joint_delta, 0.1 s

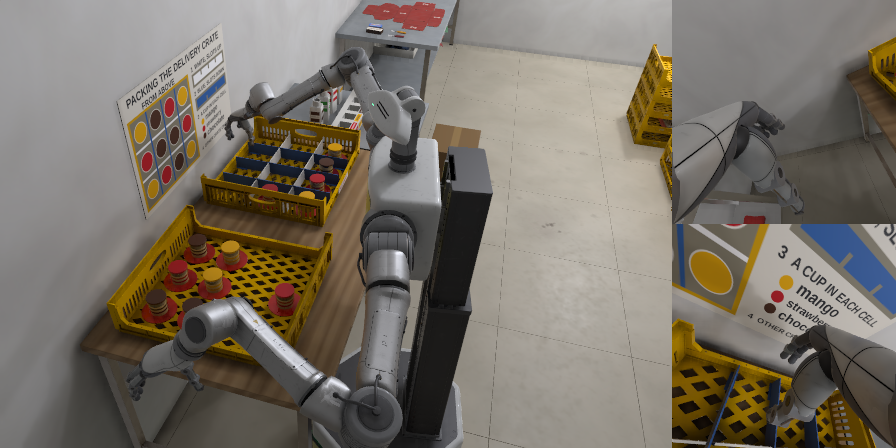R joints 74 92 -98 98 59 -38 69, 645 -612 950, 0 0 -100, 90 -43 0, 79, tips 11 3 134, 26 98 136, 7 99 135, -11 43 71. L joints -5 80 15 127 62 -77 43, 507 521 1030, 0 0 -100, -99 -17 0, 104, tips 9 10 133, 25 -112 135, 6 -113 135, -11 -113 131. Torso joints 705. Base. Camera 107 1168 2032, 7 -77 -63, -99 -11 2

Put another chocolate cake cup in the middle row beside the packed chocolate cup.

R499499501505494497508501t500500500i500500500m500500500r500501500 L499500500500500500500500 B500500500
